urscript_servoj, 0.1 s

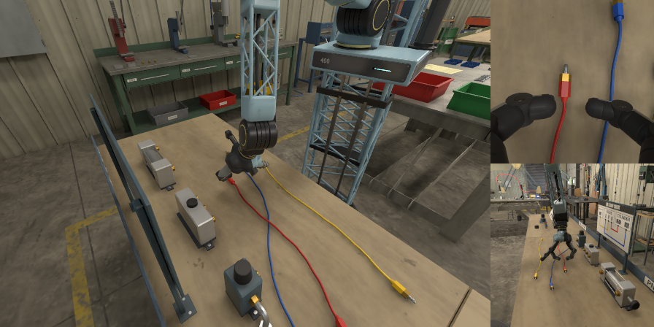R joints 11 62 14 106 113 -49 70, 611 -131 913, -19 -50 -84, -97 23 8, 31, tips 0 -30 158, 30 121 160, 0 25 160, -30 121 160. Torso joints 738. Base. Camera 1070 328 1439, -60 -53 -60, -66 75 -1
servoj([0.1944, 1.0790, 0.2527, 1.8579, 1.9801, -0.8500, 1.2297])
rq_move(203)
set_thumb([0.000, -0.030, 0.158])
set_index([0.030, 0.121, 0.160])
set_middle([0.000, 0.025, 0.160])
set_ring([-0.030, 0.121, 0.160])
set_torso([0.738])
set_base([0.000, 0.000, 0.0000])

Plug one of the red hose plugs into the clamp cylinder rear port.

servoj([0.1933, 1.0951, 0.2510, 1.8473, 1.9756, -0.8412, 1.2355])
rq_move(202)
set_thumb([0.000, -0.029, 0.158])
set_index([0.030, 0.125, 0.157])
set_middle([0.000, 0.026, 0.160])
set_ring([-0.030, 0.125, 0.157])
set_base([0.000, 0.000, -0.0001])
